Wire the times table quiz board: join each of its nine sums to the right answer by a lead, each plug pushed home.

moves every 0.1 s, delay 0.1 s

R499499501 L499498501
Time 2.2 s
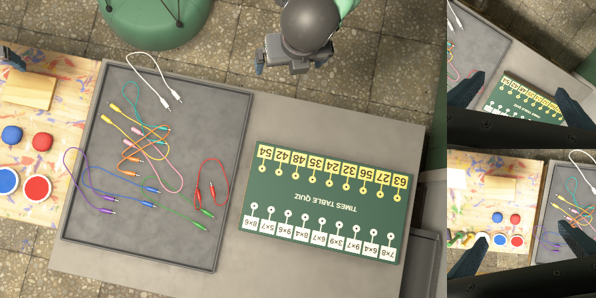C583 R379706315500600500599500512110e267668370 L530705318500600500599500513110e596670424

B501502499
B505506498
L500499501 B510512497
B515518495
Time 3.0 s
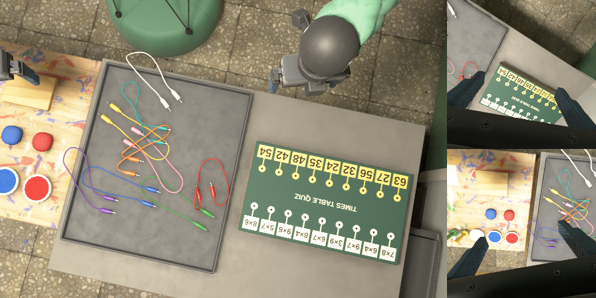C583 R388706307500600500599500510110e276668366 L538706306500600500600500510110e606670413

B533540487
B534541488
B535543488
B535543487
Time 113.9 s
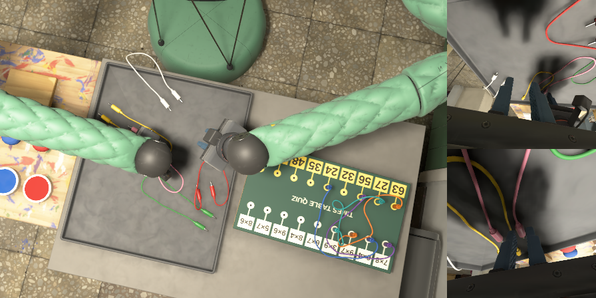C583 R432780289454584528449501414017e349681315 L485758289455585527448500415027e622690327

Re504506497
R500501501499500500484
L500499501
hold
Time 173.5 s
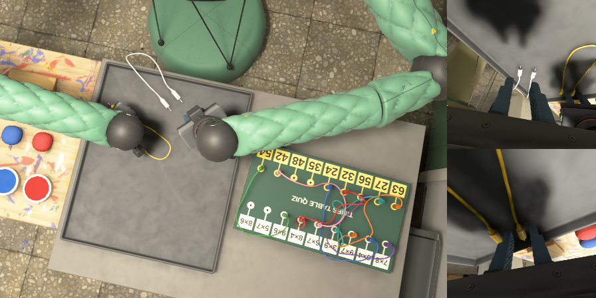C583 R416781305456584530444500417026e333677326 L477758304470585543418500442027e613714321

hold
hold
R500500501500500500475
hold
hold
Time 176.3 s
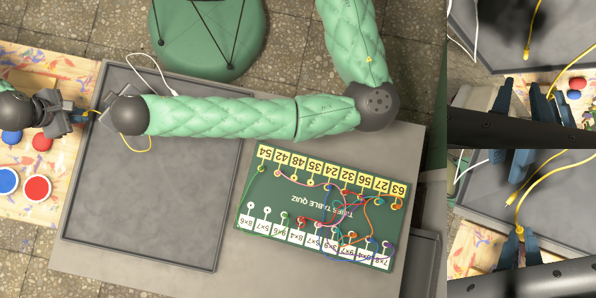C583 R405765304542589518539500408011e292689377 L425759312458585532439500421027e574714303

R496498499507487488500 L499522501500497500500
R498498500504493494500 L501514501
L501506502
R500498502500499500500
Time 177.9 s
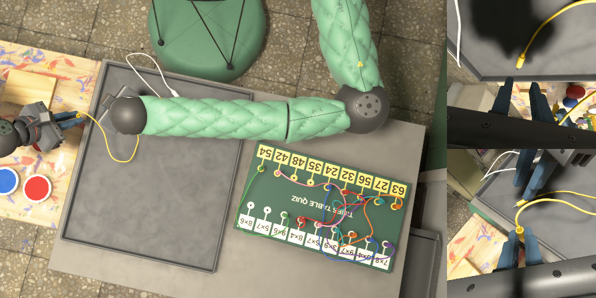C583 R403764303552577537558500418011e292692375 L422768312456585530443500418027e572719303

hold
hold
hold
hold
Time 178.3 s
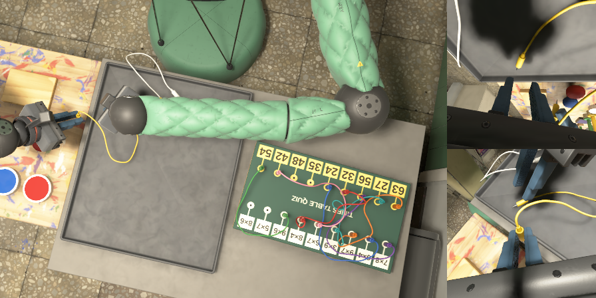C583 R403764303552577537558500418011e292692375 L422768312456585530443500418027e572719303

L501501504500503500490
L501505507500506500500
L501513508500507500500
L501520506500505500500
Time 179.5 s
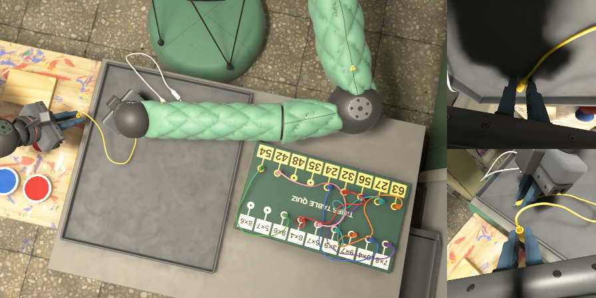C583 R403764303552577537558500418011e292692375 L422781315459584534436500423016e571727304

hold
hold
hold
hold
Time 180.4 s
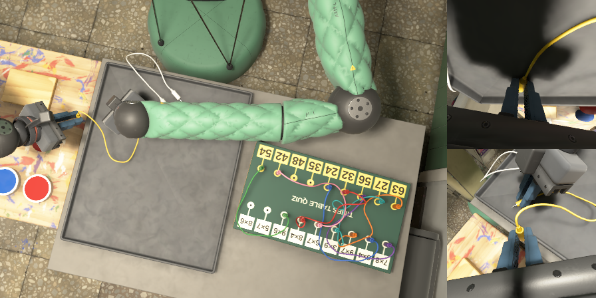C583 R403764303552577537558500418011e292692375 L422781315459584534436500423010e571727304

R501489501 L500490501
R501475501 L501476501
R501461501e501491499 L501461501499500499500
R501448501e500486501 L501447501498502498500
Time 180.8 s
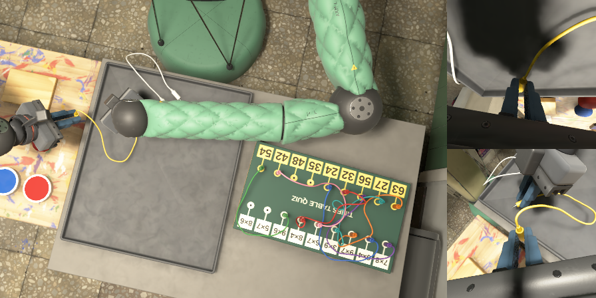C583 R403758303552577537557500418011e292692376 L422775314459585534436500423010e571725304

R501445501501501499500e501486500 L503441500497505497500
R502448501501502498500e500489502 L513439496495509495500
R504458499502503498500e502492497 L524438492492514492500
R512472494502504498500e505496489 L539443487489517490500
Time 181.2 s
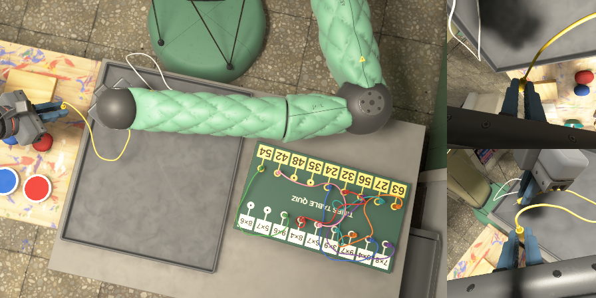C583 R403737303554576536556499417011e291686379 L426751313467589532429499429010e569709301

R522486488502504497500e510496478 L549453483488519490500
R537495479502505497500e516495466 L557469481487520490500
R549498471501505497500e524493454 L560482480486520491500
R556499468501505497500 L559492481485520492500
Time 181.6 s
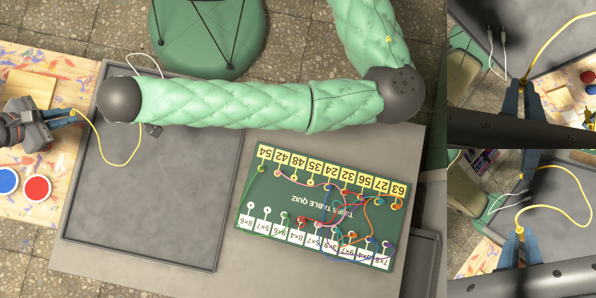C583 R414732296559573535550500414011e295683372 L446735307487597521413499451010e577689303

R557498467501505497500 L558496482484520493500
R558498467501505497500e535497448 L558497482483520494500
R557498467501506497500e537498450 L557497482484520495500
R558498468500506497500e539500452 L557496480483520497500
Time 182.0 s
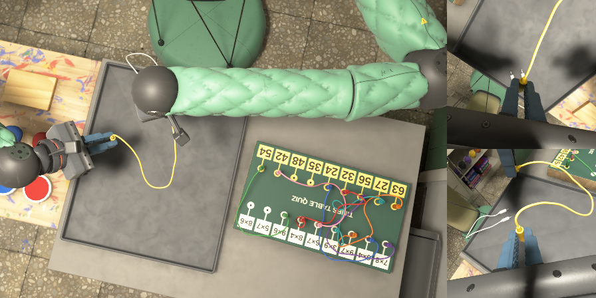C583 R437732282564569533545501411011e307680352 L469733299499600501402500478010e593682309

R559499468500505497500e541504453 L558497479483520498500
R560499470500505496500e543505455 L559498478483519499500
R559498472501506496500e543504459 L556497478483519501500
R559499473501506497500 L555496477483519502500
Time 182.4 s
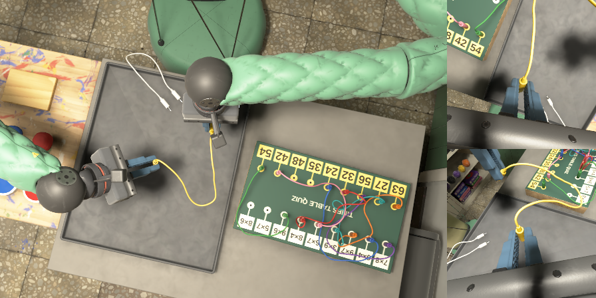C583 R462732269569566529538500408011e323680334 L493732289499597477400500507010e615681322

R559499474501505497500 L555496476484519503500e559514551
R560499475500505497500 L556497475484520504500e557516557
R560498477500506496500 L555497475484520506500e553519561
R560498478500506496500 L555498474484519507500
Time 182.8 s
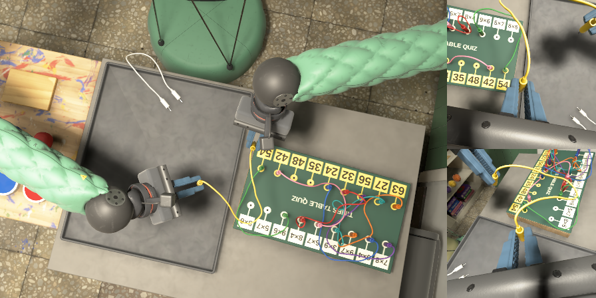C583 R487732258574563525532501405011e342680319 L517732279485589457406500535011e640685345

R559499478500505496500 L555497474485519508500
R559502477500505497500e556511471 L556500473486520509500
R555506479500505497500e552512476 L552505475487519510500
R546517483500505496500e545521480 L543516479487519510500
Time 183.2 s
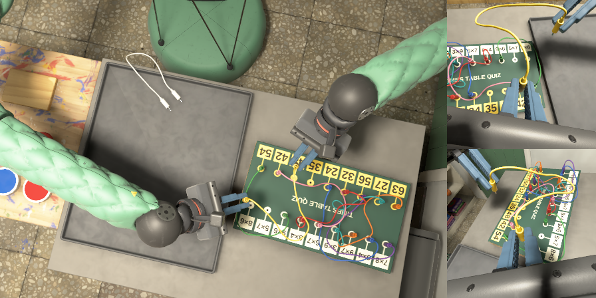C583 R513732249578559521525501403011e362683308 L540732268461576448420500559011e659694373

R536529487500506496500 L534527484488519511500
R520540491500505497500 L521539490490516511500
R508549495500504497500 L511547495491514510500
R501549499500503498500 L503547500494510507500
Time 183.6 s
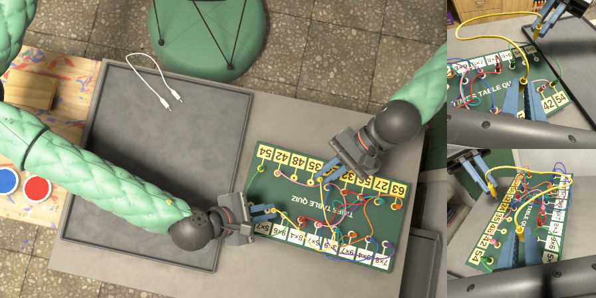C583 R526746244582555516519500402011e375691303 L554745262438560450437500578011e665701389

R499543501e509532498 L500542501496506504500e497516494
R499528502e509521498 L499529502
R499514501e507514499 L499514502
R499505501e508510498 L499504502
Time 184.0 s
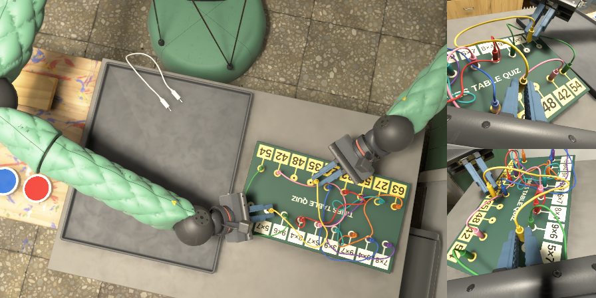C583 R527762244583554514517500401011e376702302 L555761262431554452443501582011e665707390

Re508507498
hold
hold
hold
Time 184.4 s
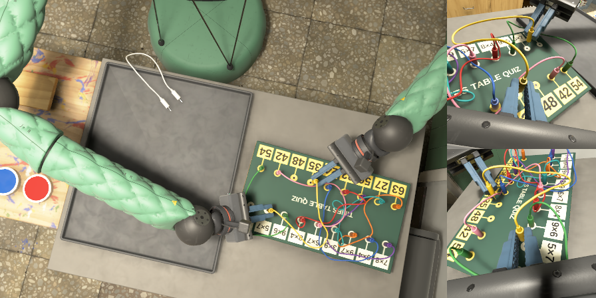C583 R527763244583554514517500401011e376703302 L554762262431554452443501582011e665707390

hold
L498498501
R497497502 L496497501
hold
hold
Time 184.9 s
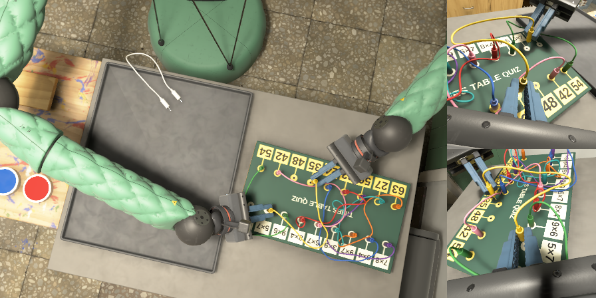C583 R527763244583554514517500401011e376703302 L554762262431554452443501582011e665707389

R499498501
hold
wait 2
L499499501
R499499501500500499500 L500501501501500500500
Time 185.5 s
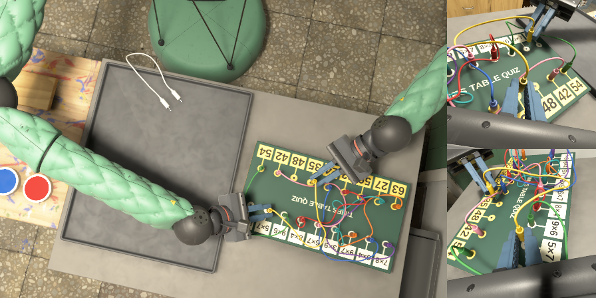C583 R526763244583554514517500401011e376703302 L554762262431554452443501582011e665707389

R499500500 L500502501
R498502500 L500503501
R499503501 L499504501
R499504502 L499504501
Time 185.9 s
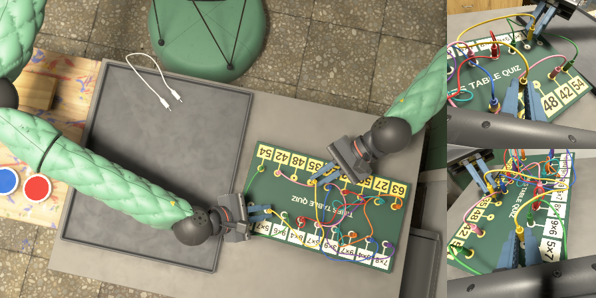C583 R526764244583554514517500401011e375704302 L554764262431554452443500582011e665707389

R499505501 L499504501
R499505501 L499504501
R499504501 L499504501
R499504501 L499504501
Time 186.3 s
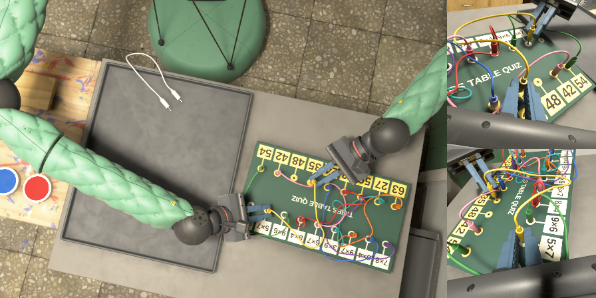C583 R526766244583554514517500401011e376706302 L554766262431554452443500582011e665708389

R499506501 L499505502
R499507500 L500507502
R499507500 L500508502
R499506500 L500507502
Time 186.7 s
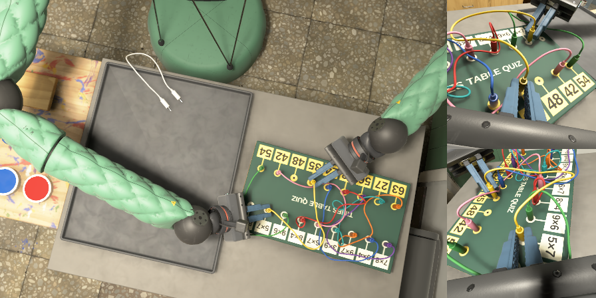C583 R526768244584553515517500401011e376708303 L554768262431554452443500582011e665709388

R499508500 L499508502
R499510500499501501500 L499509502
R499510500 L499509501
L500506502501501499500
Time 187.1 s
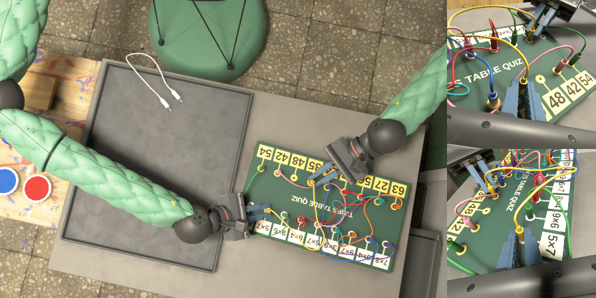C583 R526769244584552514517500401011e376710303 L554769262431553451443500582011e664710388

hold
hold
R499504500500500501500 L499504502501500499500
R499501501500500500500 L499501501
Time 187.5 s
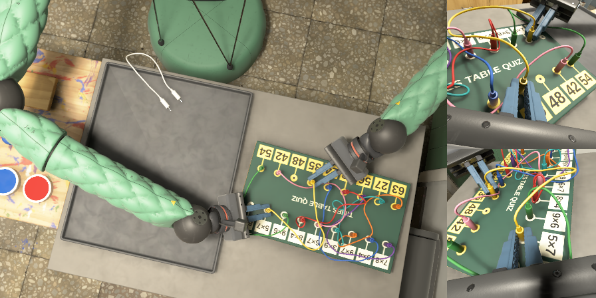C583 R526769244584552514516500401011e376711303 L554769262430552451443501582011e664710388

R499500501 L499500501500500499500
R499499501499501500515 L499499501500500500515
hold
L499499502500500499500
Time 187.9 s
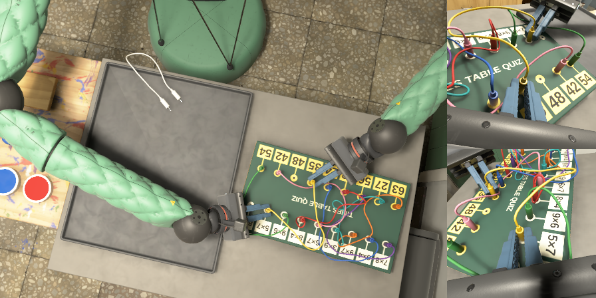C583 R526769244585552513516499401011e375711303 L554769262429552452443500582011e664710389

R500498501
R499496501 L499497502
R496495501500500500500 L501495503
R491493501 L505493506500500500500
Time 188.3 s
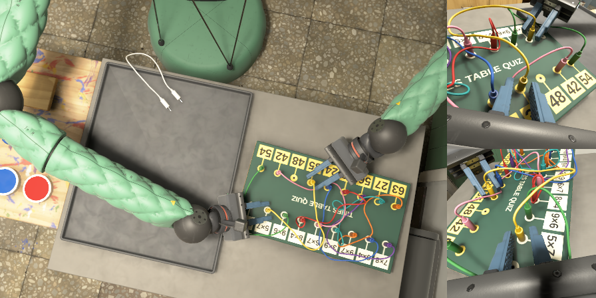C583 R526769244585552513516499401026e375710303 L554769262430552452443500582026e665710389

R483488499 L512488510
R476481498e489494503 L519482514
R476473497e490488502 L518473513
R482465498 L513464511
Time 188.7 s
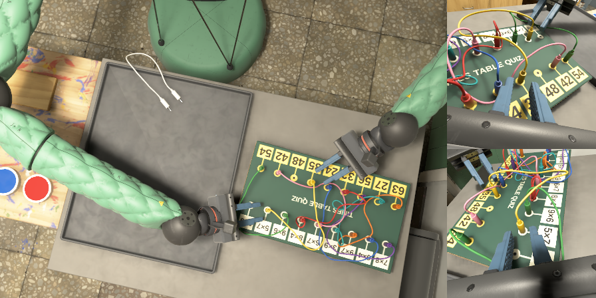C583 R519764243585552513516499401026e370708304 L560764266430552452443500582026e667708395

R490456500500499501500 L505455506
R494446501500497502500 L502446502501502499500
R492444505499491505500e508467497 L498445500503505496500e498488489
R486449509498485509500e513464496 L498448500505508492500
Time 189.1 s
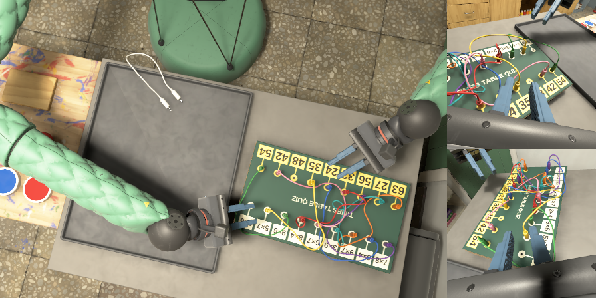C583 R515745243583554516519500402026e366697306 L563745268430554453445500583026e669704401

R479464514496478513500e517465496 L497463500506512488500
R473479518494473516500e521470495 L497477500507515485500
R470491520491470517500 L496490500508517483500
R468497521489469517500 L496496500507517482500
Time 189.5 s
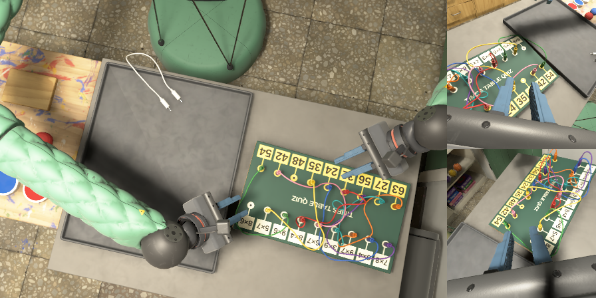C583 R506732248563570535549499413026e369681305 L562732268434569471461500592026e666699393

R467500523487469516500 L496499501505517482500
R467500524486469515500 L496500503504517481500
R468500528485470513500e505477503 L496500504503517481500
R468500532483469511500e497475507 L494500508502517480500
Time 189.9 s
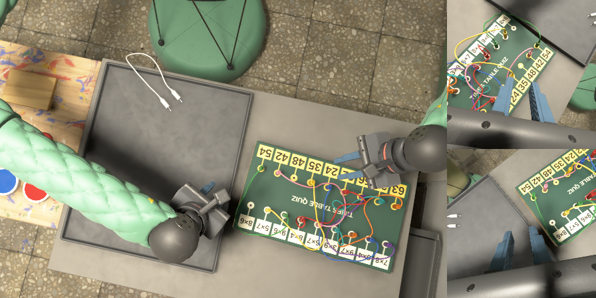C583 R493732257529587540581499442026e372671306 L561732268450586492484500599026e661697378

R468501536482469509500e490477510 L488500521501517481500
R469501540481469507500e484481512 L480500538500517481500
R471501544480469505500e477484515 L469500557498517481500
R472501547480469503500e471486518 L460500569497517481500
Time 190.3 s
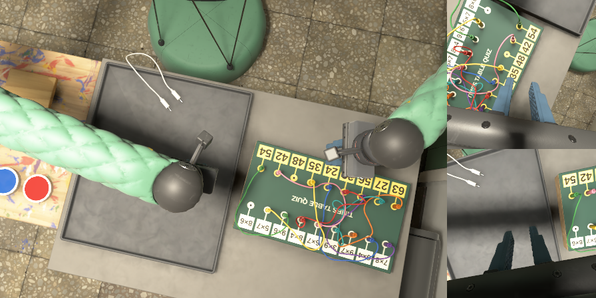C583 R480733271505597522598499482026e365659312 L555733278474597502509500600026e657693369

R472501551480469501500e467490521 L454500569496517481500
R473501552481470498500e462495524 L450501560496517481500e475486461
R475502552482470496500e457502526 L448502550495516482500e465484450
R475503552483470494500e453509529 L446501542494516483500e455484442
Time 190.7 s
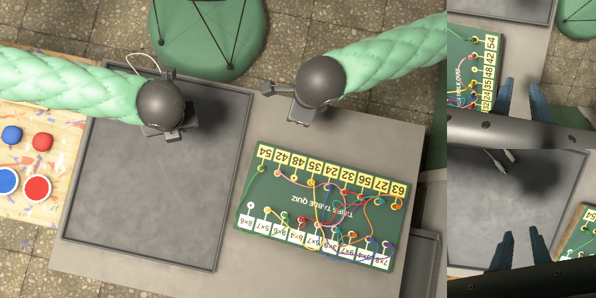C583 R469734292502600494596499526026e349653322 L536733305501600499533501594026e651687360

R476509551484471492500e450518531 L445501533493516484500e444484438
R478515547485472491500 L444501524492516485500e435482436
R482528537486473489500 L446505515491516485500e429470441
R486540526487472488500 L449510508490516486500e425466448
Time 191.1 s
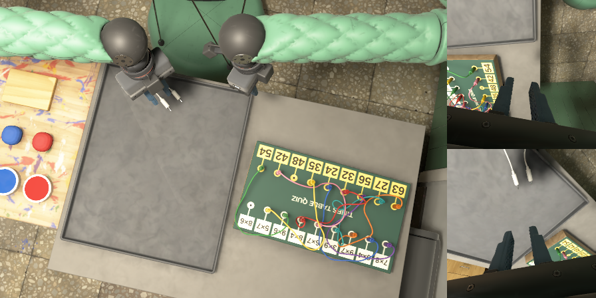C583 R459739312521595475577500564026e328659335 L514735317522596485553500585026e630679335

R491550515489475488500 L460521504490515487500e431465460
R496554506492480490500 L476535503490514488500e443475471
R500550502495487493500 L491542502492512491500e455480481
R502540500498494496500 L499541501495508495500e471496487
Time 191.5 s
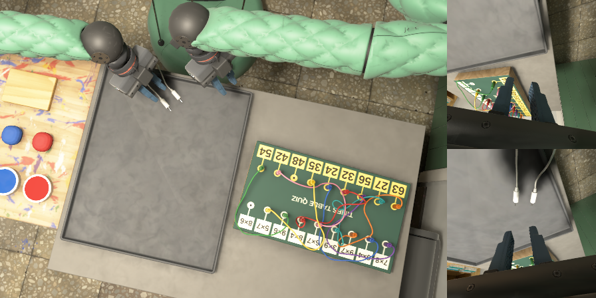C583 R456760317544586473552500586026e312680346 L499746318536587466570499571026e601665317

R502524500 L502530501
R501511501 L502518502499501500500
R501502501 L501507502
R500500501
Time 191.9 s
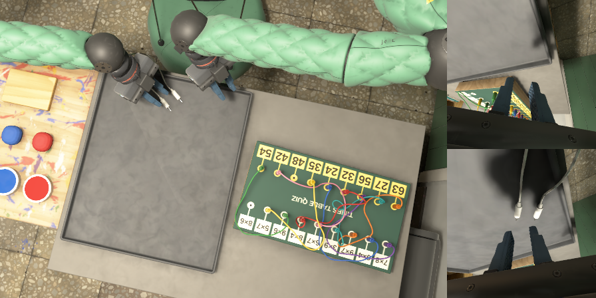C583 R456769317547584474550500587026e311688346 L499757318536585461574499568026e593665313

hold
hold
hold
hold
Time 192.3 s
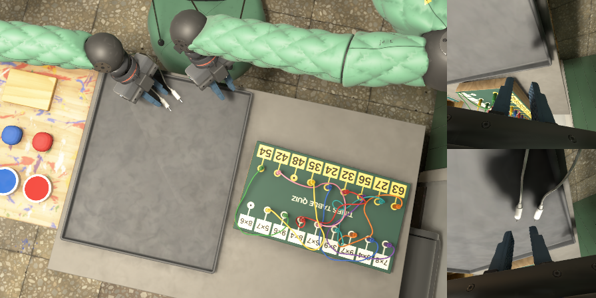C583 R456769317547584474550500587026e310689347 L499758318536585461574500568026e593666312

R502499501
R503499501 L503500501
R504499500
hold
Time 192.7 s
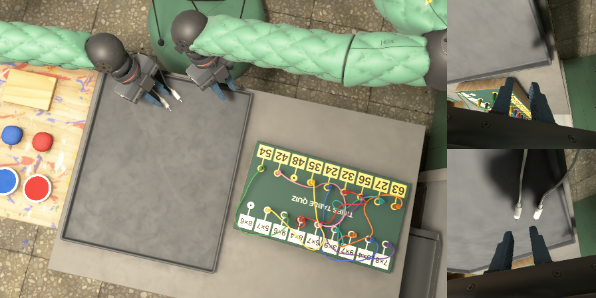C583 R456769317547584474550500587026e311689346 L500758318536585461574500568026e593666313

R501499501
hold
hold
R501499501500501500500
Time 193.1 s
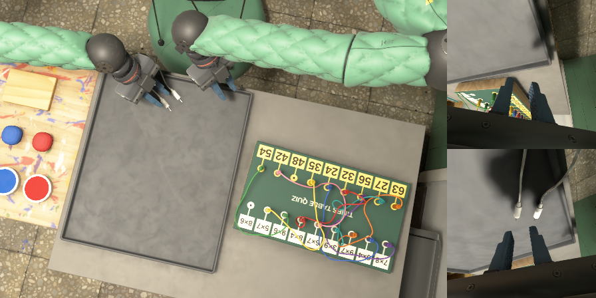C583 R456769316547584474550500587026e311689346 L500758318536585461574500568026e594666313

R501499501500504500500
R501500501499512501500
R500502502500519501500
R501508502500521500500
